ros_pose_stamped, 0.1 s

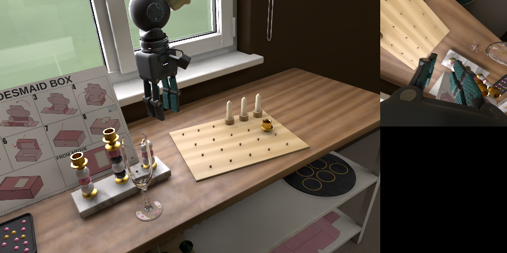R 706 -12 959, 0 0 -100, 4 100 0, 40. Camera 207 423 1286, 59 -62 -51, -75 -65 -8
pose: {position: {x: 0.7058, y: -0.0125, z: 0.9586}, orientation: {x: 0.020, y: 1.000, z: 0.000, w: 0.001}}
gripper: {position: 0.0403}

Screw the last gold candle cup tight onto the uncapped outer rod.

pose: {position: {x: 0.6915, y: -0.0490, z: 0.9443}, orientation: {x: -0.058, y: 0.998, z: 0.001, w: 0.001}}
